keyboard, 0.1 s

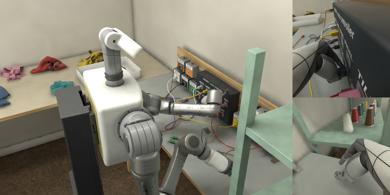R 335 993 1039, 59 71 40, 56 0 -83, 12, tips 15 31 134, 17 71 135, 7 47 80, -11 43 71. L 352 1038 1563, 40 88 25, 53 0 -85, 0, tips 17 -41 134, 17 -64 135, 7 -49 68, -11 -47 60. Base. Camera 1916, -2 52 86, 100 4 0

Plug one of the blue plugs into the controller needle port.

L> a2
